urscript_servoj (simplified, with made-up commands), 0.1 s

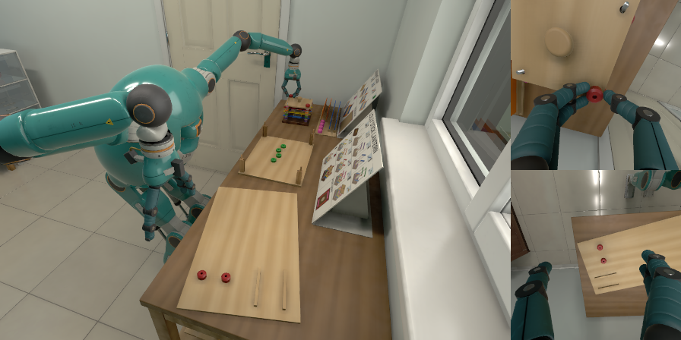R joints 116 122 -68 111 113 -104 -70, 365 -471 251, 0 0 -100, 0 100 0, 126, tips 0 -75 146, 12 74 147, -12 74 147. L joints 22 119 -26 62 -49 75 165, 391 704 124, 1 0 -100, -96 -30 -1, 19, tips 0 19 146, 12 -17 147, -12 -18 147. Torso joints 346. Base. Camera 668 -838 666, -24 78 -57, 95 31 3
right: servoj([2.0294, 2.1311, -1.1806, 1.9336, 1.9701, -1.8122, -1.2221])
right: rq_move(0)
right: set_thumb([0.000, -0.075, 0.146])
right: set_index([0.012, 0.074, 0.147])
right: set_middle([-0.012, 0.074, 0.147])
left: servoj([0.3837, 2.0709, -0.4591, 1.0743, -0.8468, 1.3068, 2.8848])
left: rq_move(216)
left: set_thumb([0.000, 0.019, 0.146])
left: set_index([0.012, -0.017, 0.147])
left: set_middle([-0.012, -0.018, 0.147])
set_torso([0.346])
set_base([0.000, 0.000, 0.0000])

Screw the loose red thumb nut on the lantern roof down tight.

left: servoj([0.4050, 2.0639, -0.4668, 1.0739, -0.8599, 1.3140, 2.7057])
left: rq_move(252)
left: set_thumb([0.000, 0.007, 0.142])
left: set_index([0.012, -0.008, 0.144])
left: set_middle([-0.012, -0.009, 0.144])
